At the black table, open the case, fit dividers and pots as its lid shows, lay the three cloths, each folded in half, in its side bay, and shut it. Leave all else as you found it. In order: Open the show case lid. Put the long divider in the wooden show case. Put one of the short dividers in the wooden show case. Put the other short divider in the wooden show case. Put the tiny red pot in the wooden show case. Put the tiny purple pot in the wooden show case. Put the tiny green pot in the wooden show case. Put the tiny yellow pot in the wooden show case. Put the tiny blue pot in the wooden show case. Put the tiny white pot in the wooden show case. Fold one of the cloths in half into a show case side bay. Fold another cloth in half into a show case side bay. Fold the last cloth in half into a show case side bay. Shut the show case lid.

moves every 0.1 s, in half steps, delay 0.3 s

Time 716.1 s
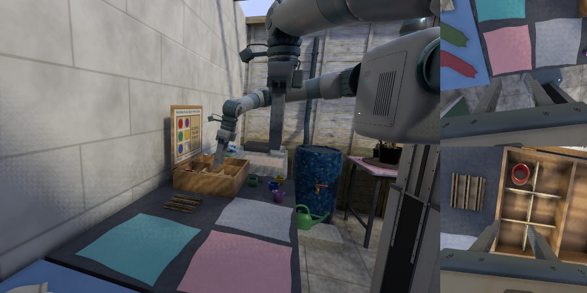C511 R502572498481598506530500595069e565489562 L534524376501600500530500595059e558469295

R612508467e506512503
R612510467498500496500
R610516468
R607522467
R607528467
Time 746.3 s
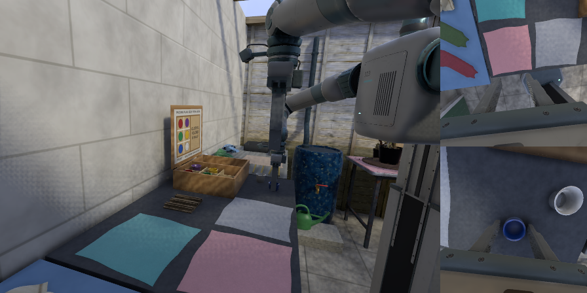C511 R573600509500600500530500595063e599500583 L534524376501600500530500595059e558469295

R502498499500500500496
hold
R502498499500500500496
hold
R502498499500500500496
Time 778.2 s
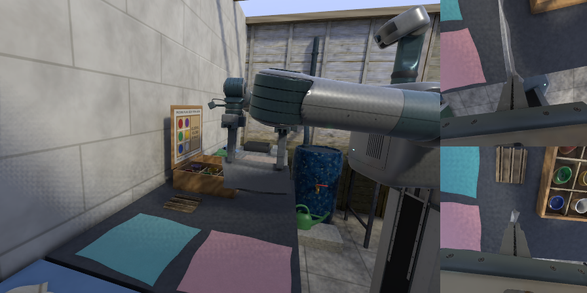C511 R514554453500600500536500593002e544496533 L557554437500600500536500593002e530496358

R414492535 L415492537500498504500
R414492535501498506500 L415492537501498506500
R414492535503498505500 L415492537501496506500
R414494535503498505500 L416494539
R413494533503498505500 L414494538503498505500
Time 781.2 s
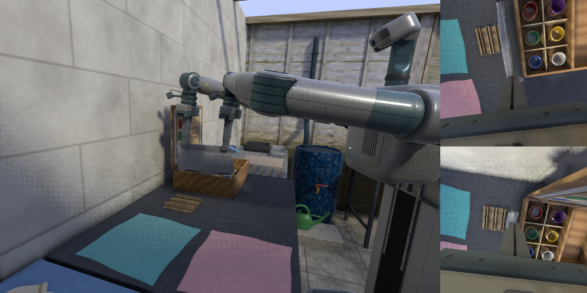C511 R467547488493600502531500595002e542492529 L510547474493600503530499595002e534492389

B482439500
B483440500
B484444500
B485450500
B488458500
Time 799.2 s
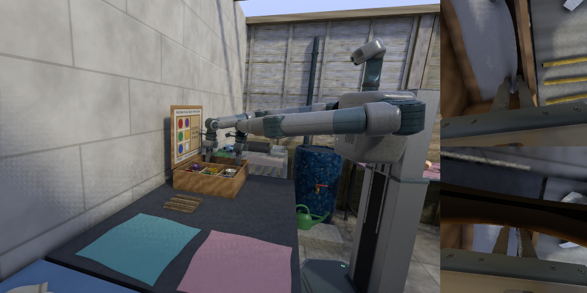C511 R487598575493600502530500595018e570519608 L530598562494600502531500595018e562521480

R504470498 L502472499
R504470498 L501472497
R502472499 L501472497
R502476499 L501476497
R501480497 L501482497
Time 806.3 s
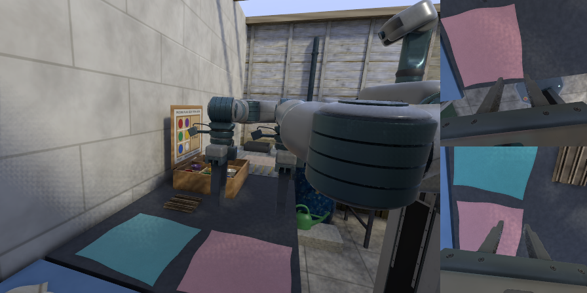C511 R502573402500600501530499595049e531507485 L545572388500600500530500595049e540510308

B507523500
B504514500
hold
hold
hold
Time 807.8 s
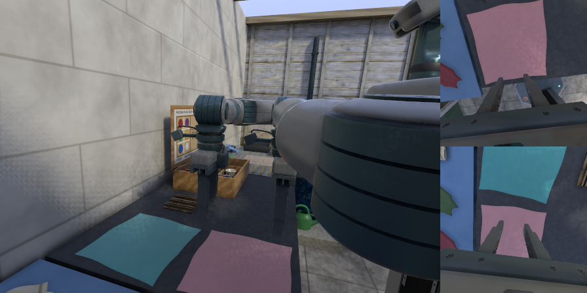C511 R496572383500600501530500595049e524507464 L539572370500600500530500595049e533510287

R506554503 L506556503
R506558503500498500500 L508560502
R506560503 L510562501500498500500
R505560502 L508562502
R507562501 L508562502
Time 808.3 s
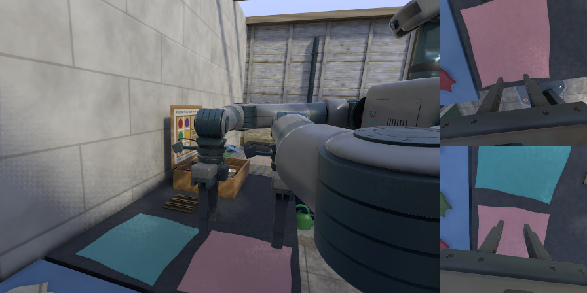C511 R497580383500600501530500595049e524511464 L540580370500600500530500595049e534516286

R507560501498500501500 L508560502
R505556502 L506556503
R504550503 L505550502
R502540504 L504540503
R503530501 L503530501
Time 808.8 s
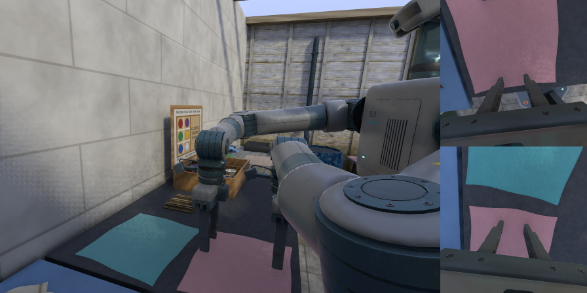C511 R498595383500600500530500596049e525519464 L541595370500600500529500596049e536526286

R503516501 L503518501
L503508501
hold
hold
L501498502
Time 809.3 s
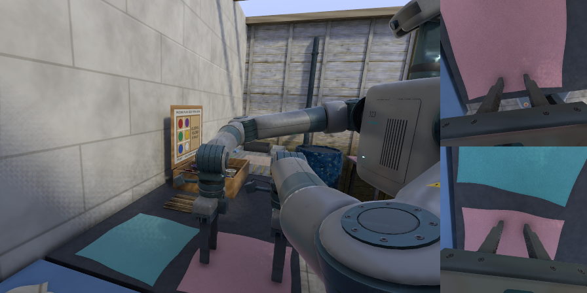C511 R498602384500600500530500596049e526524464 L542602370500600500529500596049e537531286

hold
R501500502 L501500502
R501502502 L501502502
R503506501
R503506501 L503504501
R503506501 L503504501
R503508501 L503506501
R503506501499498498494 L503506501500500500494
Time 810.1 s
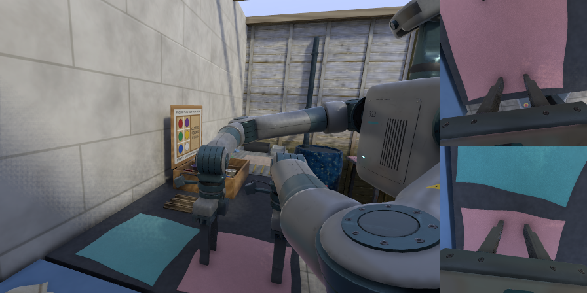C511 R498603384500600500530500596049e526525464 L541603370500600500529500596049e537532286

hold
L503504501
hold
R503506501500500500493 L503504501500500500493
R503504501
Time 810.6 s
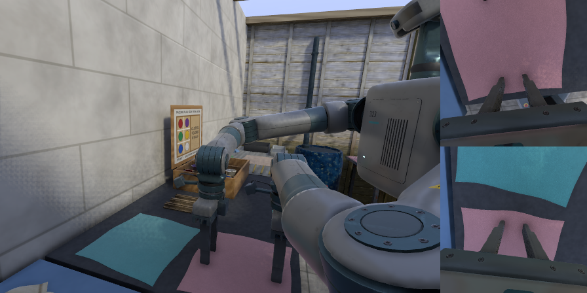C511 R498603384500600500529500596044e526525463 L541603370500600500529500596044e537532286

L503502501
hold
R503504501498500501494 L503502501500500500493
L503504501
hold
L503502501
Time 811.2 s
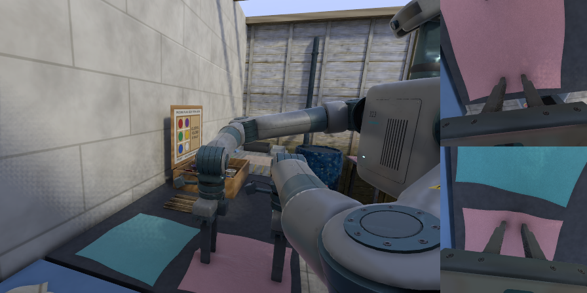C511 R498603384500600500529500596038e526525463 L541603370500600500529500596038e537532286

R503506501499500498493 L503502501500500500494
hold
R503504501 L503504501
hold
R503504501500500500493 L503504501500500500493
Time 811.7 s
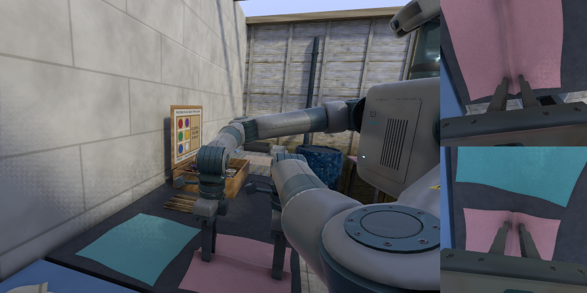C511 R498603384500600500529500596026e526525463 L541603370500600500529500596026e537532286

hold
hold
R501506502
R501506502498500501494 L503502501500500500494
hold
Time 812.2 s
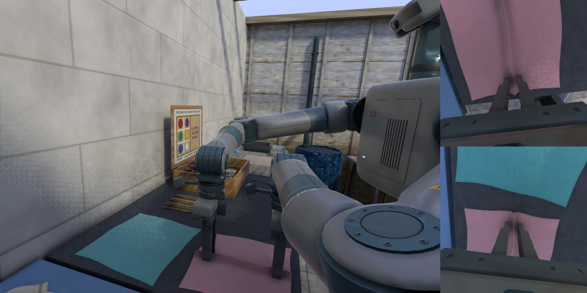C511 R498603384500600500529500596020e526525463 L541603370500600500529500596019e537532286

R503504501 L503504501
hold
R503504501500500500493 L503504501499500498493
R503506501500500500493 L503504501499500498493
L503502501500500500495
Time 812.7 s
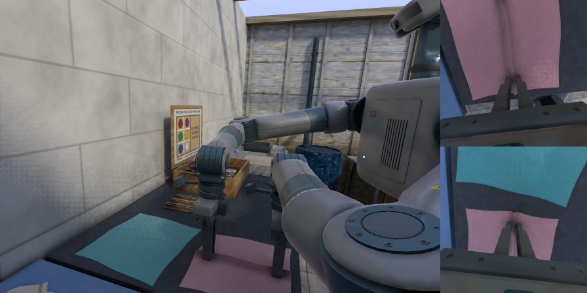C511 R498603384500600500529500596014e526525463 L541603370500600500529500596014e537532286

hold
L503504501
R501504502
hold
hold
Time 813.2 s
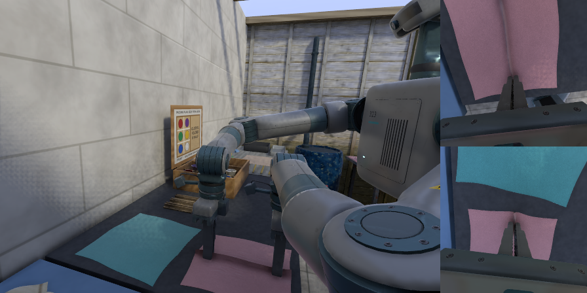C511 R498603384499600500529500596005e526525463 L541603370500600500529500596002e537532286

R503506501499500498495
hold
hold
R502504504
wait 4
R504490503 L503488501
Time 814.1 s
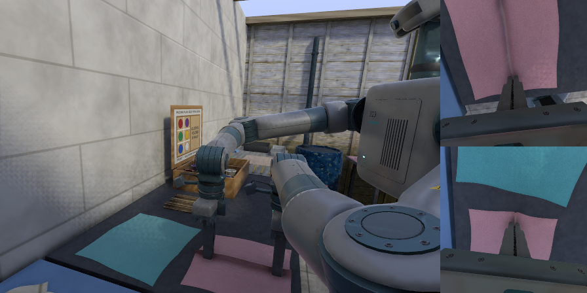C511 R498603383500600500529500596002e526525463 L541603370500600500529500596002e538532286

R504474503 L503472501
R502452504 L501452502
R503436501 L501436502
R503424501 L503426501
R503420501 L503420501
R501418502 L503420501
R503418501 L502418504
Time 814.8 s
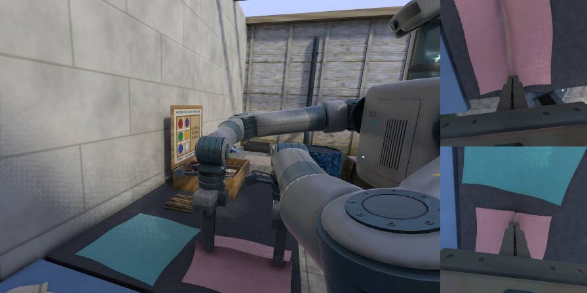C511 R498596384500600500529500596002e525521464 L541595370500600500529500596002e536528286

R502418504 L502418504497502499500
R500420504501498502500 L500418504
R495420512 L495422512
R489426522 L489426522
R479436537 L479436537500500500500e479454537
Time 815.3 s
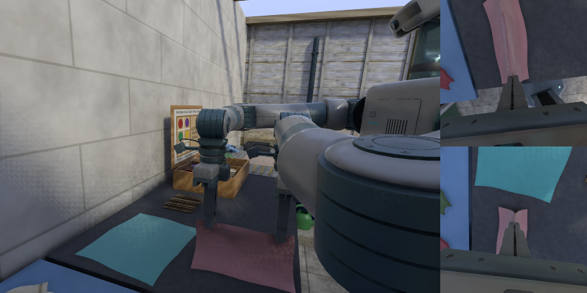C511 R498579384500600500529500596002e524512465 L541578370500600500529500596002e534518287

R468448549 L469448548e476462545
R461462558501502502500 L461462558501500502500e475470550
R457470564 L456472562e475482559
R457476564 L457478564
R456476565500500504500 L456478565502500504500
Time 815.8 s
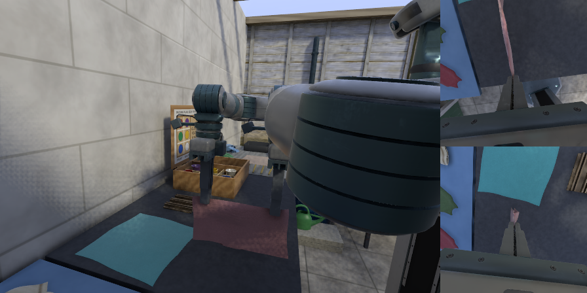C511 R495566388500600500529500596002e524503468 L538566375500600500530500595002e530507292

R456478565 L457478564
R456480565 L457480564500500504500
R456478565501500502500 L457480564
R457478564502500504500 L456480565500500504500
R456478565 L456480565502500504500
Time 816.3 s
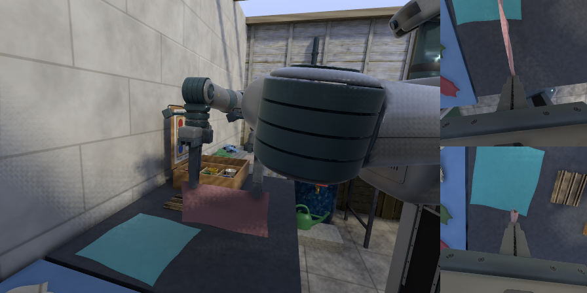C511 R485561402498600501529500596002e525500477 L528561388499600500530500596002e525504305

R457478564 L456478565
R456478565 L457478564502500504500
R457478564502500504500 L457478564
R456478562 L456478562
R456478562 L456480562502500504500
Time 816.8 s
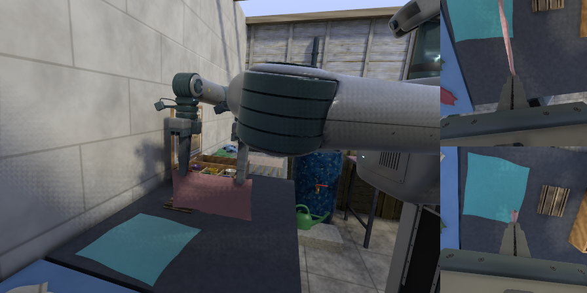C511 R475556417497600501529500596002e527497484 L518556404497600500530500595002e522501318

R455478563500500504500 L456480562
R456478562 L456480562
R456478562 L456478562500500504500
R457478564502502504500 L456478562
R459480559 L461480558502502504500
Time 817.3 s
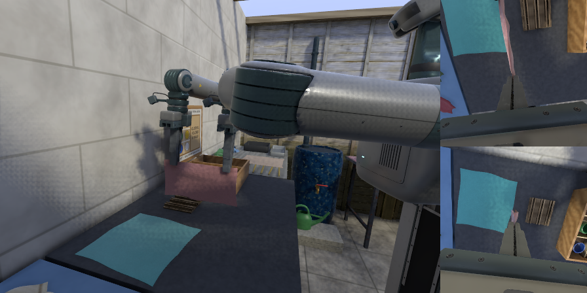C511 R465552430495600502529500596002e528495488 L508552417496600501530500595002e520498332

R464482551 L464482551502502504500
R472484540 L472484540
R480488529 L480488529
R489490517 L489492517
R495494507501500502500
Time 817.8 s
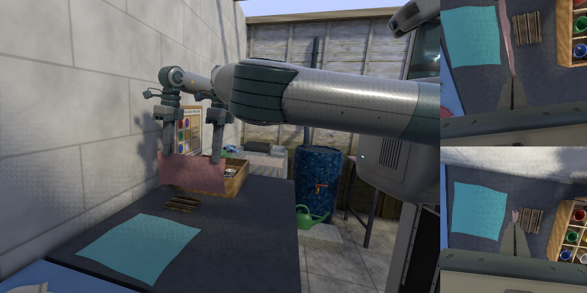C511 R456548443494600502530500595002e529493490 L499548430495600501530500595002e520495345

hold
R502498499
hold
hold
hold
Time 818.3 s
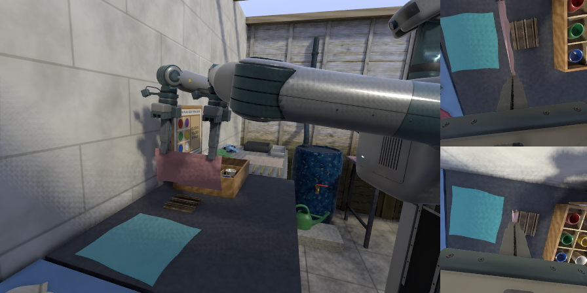C511 R453547446493600502530500595002e529492490 L497547433494600502531500595002e521493350

R503498496
R503498494 L503498494
hold
hold
hold
hold
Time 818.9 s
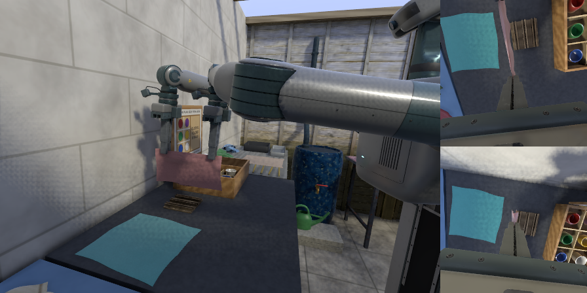C511 R453547446493600502530500595002e529492490 L497547433494600502531500595002e521493350

hold
hold
hold
hold
hold
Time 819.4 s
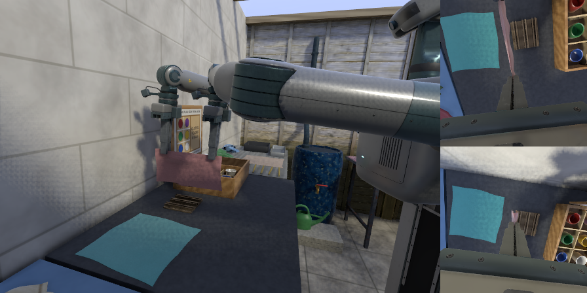C511 R454547446493600502530500595002e529492490 L497547432494600502531500595002e521493350

B499497500
B497490500
B495481501
R505496504 B493472501
B491464500
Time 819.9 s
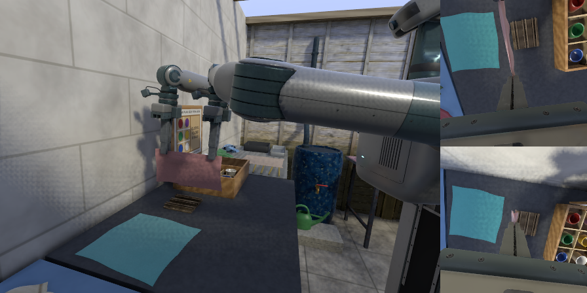C511 R454547446493600502530500595002e529492491 L497547432494600502531500595002e521493350

R503498505 B489457500
B487450500
B485445500
B484441501
B483437501
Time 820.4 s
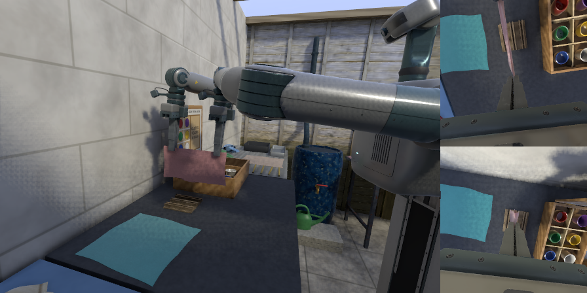C511 R458547462493600503530500595002e534492507 L502547448494600502530500595002e526493366

B482435501
B482434500
B483434500
B483436500
B484439501
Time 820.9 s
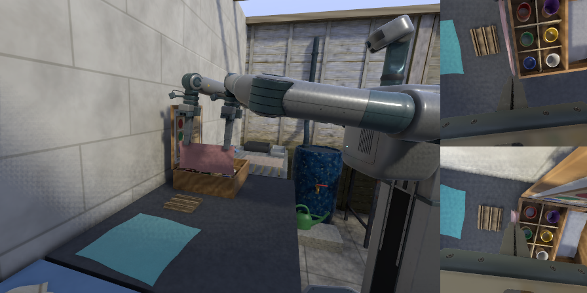C511 R468547494493600502530500596002e544492539 L512547481494600502530500595002e536493398

B485442501
B486447501
B487453500
B489460500
B492468500
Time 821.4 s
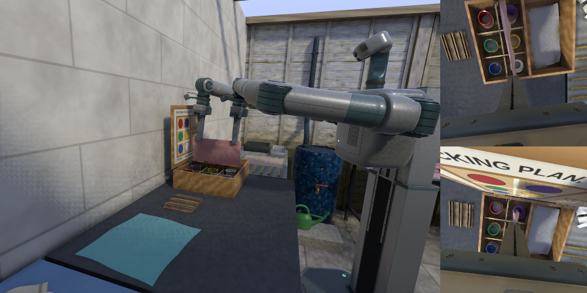C511 R478547528493600502529500596002e554492573 L522547515494600501530501595002e546493432

B494477500
B496485500
hold
hold
hold
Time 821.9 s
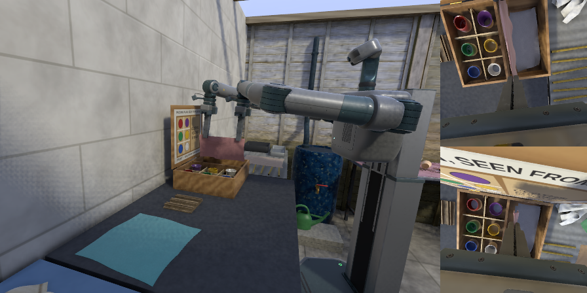C511 R484547548493600502529500596002e560492593 L528547535494600501530501595002e552493452

hold
hold
hold
hold
hold
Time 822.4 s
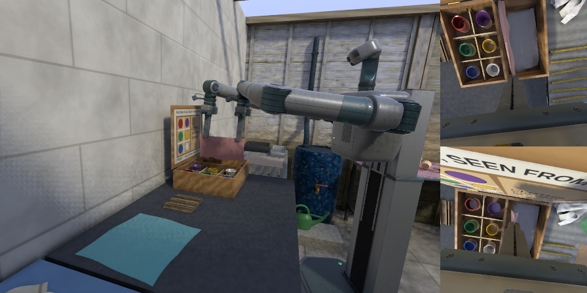C511 R485547549493600503529500596002e560492594 L528547536494600502530500595002e553494454

hold
hold
hold
hold
hold
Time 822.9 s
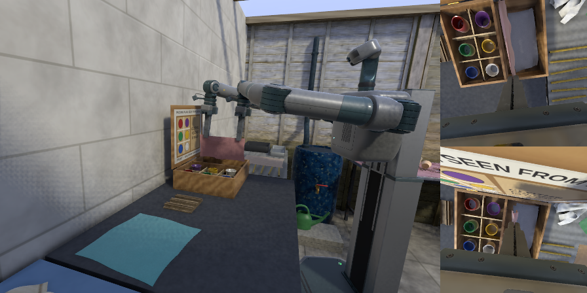C511 R485547550493600502529500596002e560492595 L528547537494600502530500595002e553493454

hold
hold
hold
hold
hold
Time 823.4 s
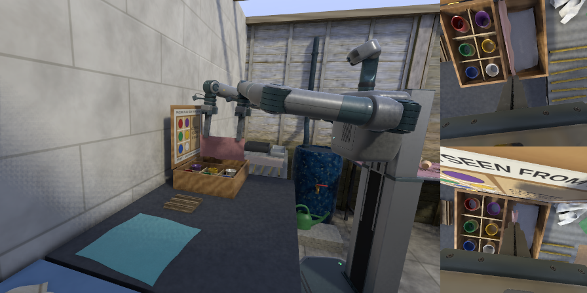C511 R485547550493600502529500596002e560492595 L528547537494600502530500595002e553493454

hold
hold
hold
hold
hold
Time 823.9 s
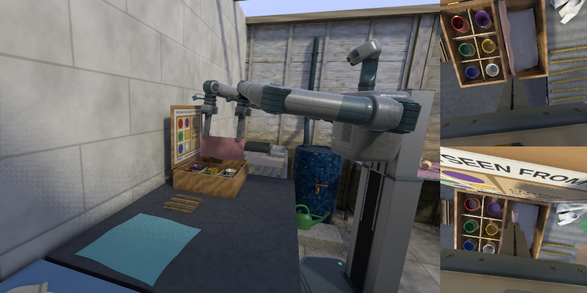C511 R485547550493600502529500596002e560492595 L528547537494600502530500595002e553493454

hold
hold
hold
hold
R497502499 L496502497
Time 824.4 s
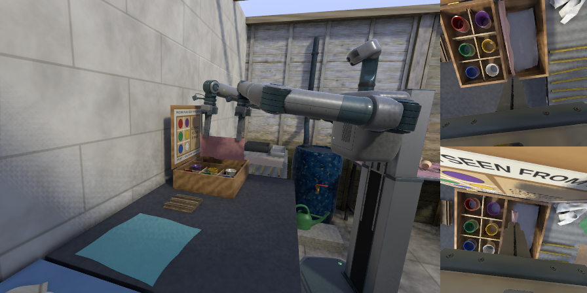C511 R485547550493600502529500596002e560492595 L528547537494600502530500595002e553493454

R493508499 L491508496
R486514499 L484514495
R480520497500502500500 L480518493
R482524496 L482524492501500502500
R487530493 L486530492
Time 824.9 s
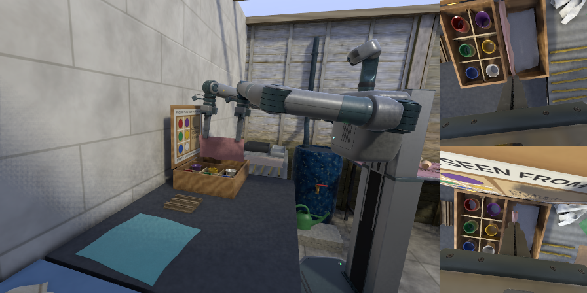C511 R484548550493600502529500596002e560492594 L528548537494600502530500595002e553494454

R493534490 L491534491
R495536491 L497536490
R497536490 L498536488
R499536489 L500536487
R499536485 L499536485
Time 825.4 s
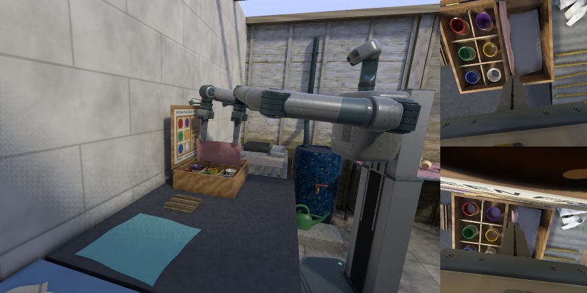C511 R480554549494600502530500595002e559495590 L524554535493600502530500595002e552497453

R499536482 L499536485
R497534481 L498534483
R498534483 L498534483
R500534487 L499534485
R501534493 L501534490
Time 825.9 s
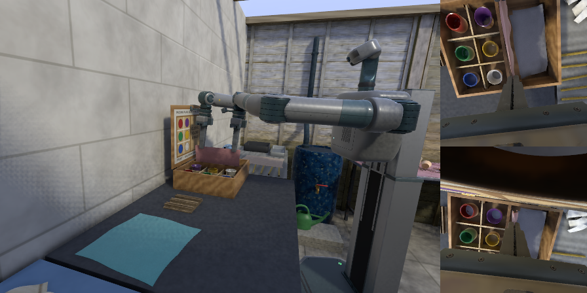C511 R479562547494600502530500595002e558500588 L523562533493600502530500595002e552502451

R504532503 L504532503
R508528514 L508530514
R511526524 L511526524
R512524530 L513524527
R512524530 L511524528
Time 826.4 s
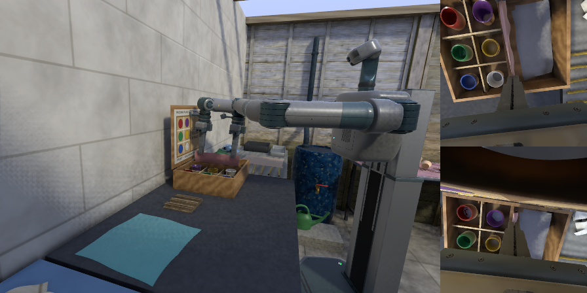C511 R479570545493600502530500595002e557504586 L522570531493600502530500595002e552506448

R513522527 L511524528
R513522527 L511524528
R513524527 L513522527
R512524530 L513522527
R512524530 L513522527
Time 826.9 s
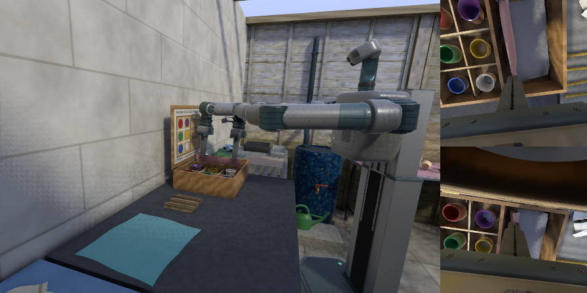C511 R481575551493600502530500595002e559507593 L524576537493600502530500595002e552510454

R511522528 L511524528
R511522528 L512524530
R513522527 L514524529
R513524527 L513524527
R511524528 L513524527
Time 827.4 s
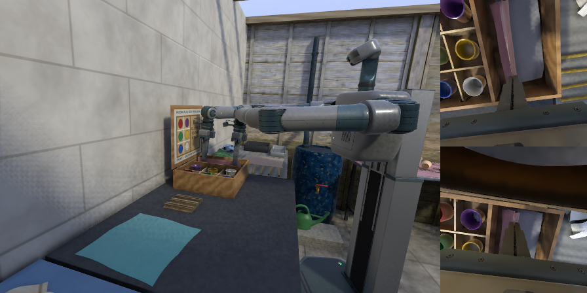C511 R483581557493600502530500595002e561510599 L526581544493600502530500595002e553513459

R511522528 L510522527
R511522528 L510522527
R513522527 L513522527
R512524526 L513524527
R512524526 L512526526
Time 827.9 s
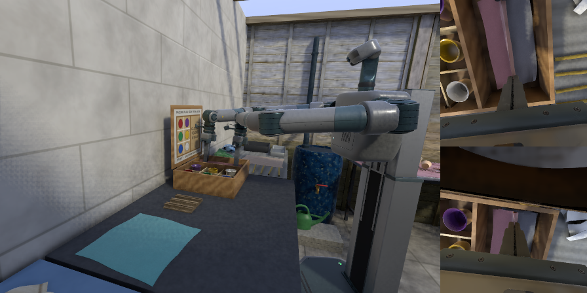C511 R485586564493600502530500595002e563513604 L528586550493600502530500595002e554516466

R510524527 L512526526
R510524527 L511524524
R511522524 L511522524
R510520522 L510520522
R509516516 L507516517
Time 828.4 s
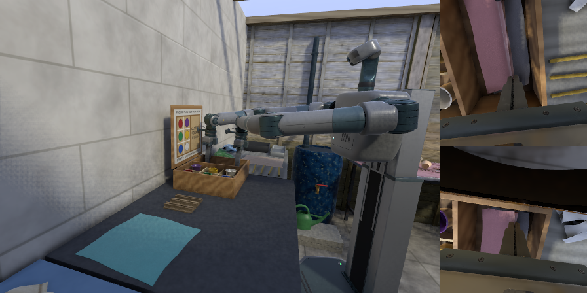C511 R487592570493600502530500595002e565516609 L530592556493600502530500595002e556519472

R507512512 L507512512
L506506506
hold
hold
hold
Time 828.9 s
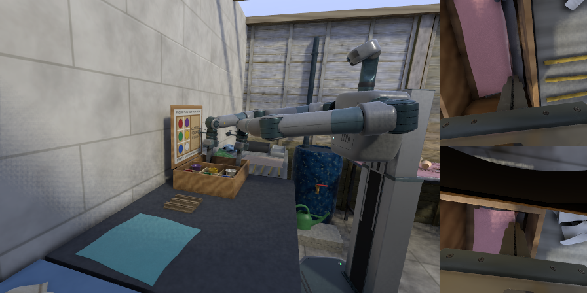C511 R488596574493600502530500595002e567518612 L531596560493600502530500595002e558521477

hold
hold
R503496501
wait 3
R501498497500500500516 L501498497500500500516
hold
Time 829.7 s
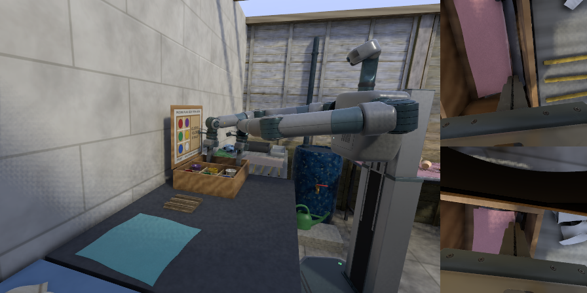C511 R488596574493600502530500595002e568518613 L531597561493600502530500595002e558522477

hold
hold
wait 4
R502484499 L504486498
R504472498 L504472498
R504456498 L504456498502500499500
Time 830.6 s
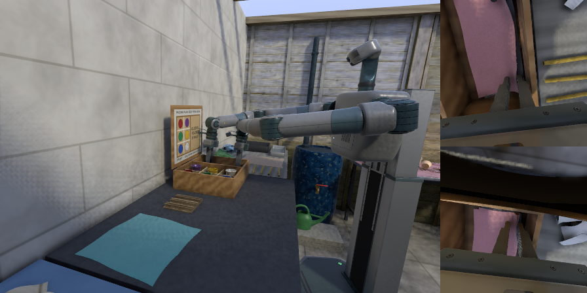C511 R488597574494600502530500595018e568518612 L531597560493600502530500595018e558522477

R503446496501500502503 L503446496502500499503
R502438495 L502438495
R502434492500500500506 L501434493500500500506
R503432489 L501432490
R506434485500500500507 L504434486500500500507
